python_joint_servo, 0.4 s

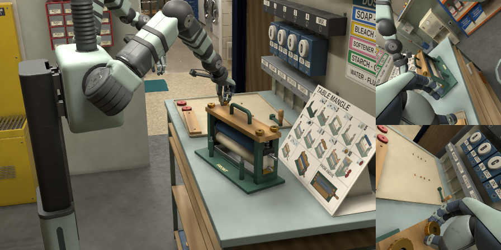R joints 132 -14 34 89 13 -5 -11, 541 91 1058, 0 1 -100, 84 54 1, 17, tips 10 22 104, 22 50 105, 7 53 105, -9 36 47. L joints 169 21 -40 120 -39 -50 -91, 351 320 1143, 2 0 -100, -25 97 -1, 37, tips 13 -14 104, 20 -64 105, 5 -64 105, -9 -34 55. Torso joints 817. Base. Camera -105 -1349 1605, 30 88 -38, 94 -34 -3
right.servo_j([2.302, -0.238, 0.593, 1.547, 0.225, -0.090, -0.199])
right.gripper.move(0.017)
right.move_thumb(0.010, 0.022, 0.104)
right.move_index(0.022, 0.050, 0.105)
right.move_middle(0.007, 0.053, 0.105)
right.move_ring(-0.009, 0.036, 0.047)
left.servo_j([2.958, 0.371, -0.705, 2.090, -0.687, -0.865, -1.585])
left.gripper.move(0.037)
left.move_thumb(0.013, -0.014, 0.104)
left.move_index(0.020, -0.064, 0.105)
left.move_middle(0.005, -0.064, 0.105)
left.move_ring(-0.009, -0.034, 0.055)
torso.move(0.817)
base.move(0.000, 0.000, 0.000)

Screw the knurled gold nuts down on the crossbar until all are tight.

right.servo_j([2.298, -0.251, 0.641, 1.545, 0.336, -0.070, -0.114])
right.gripper.move(0.002)
right.move_thumb(0.026, 0.059, 0.085)
right.move_index(0.017, 0.032, 0.095)
right.move_middle(0.004, 0.036, 0.096)
left.servo_j([2.957, 0.372, -0.708, 2.091, -0.687, -0.864, -1.590])
left.gripper.move(0.036)
